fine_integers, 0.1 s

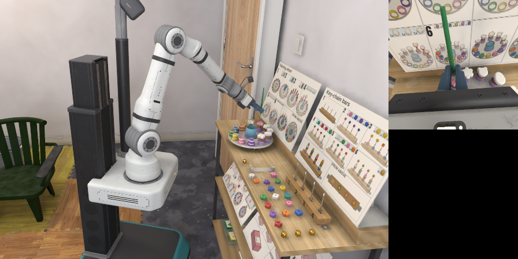R 544 394 147, 78 25 -57, 30 -95 0, 8. Base. Camera 473 -1038 655, -16 90 -41, 98 18 2
54436,39357,14749,-26390,-4037,-13710,761,0,0,0

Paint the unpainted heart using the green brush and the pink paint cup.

53689,37848,16039,-26576,-3838,-13633,0,8,0,1
